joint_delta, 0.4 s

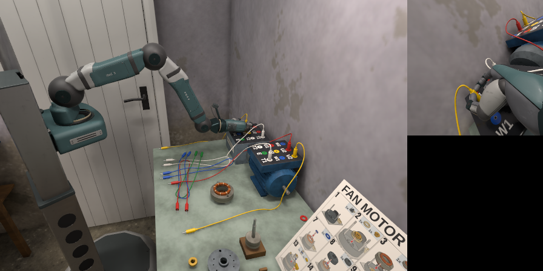R joints 27 67 89 -54 84, 730 -305 137, 96 18 -23, 18 -98 -4, 1, tips 19 35 106, 18 56 109, 6 46 62. Torso joints 754. Base. Camera -112 -967 657, 56 67 -49, 75 -66 -3

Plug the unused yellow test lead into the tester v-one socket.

R502512496496502499t502521487i505480484m500500500 B500500500
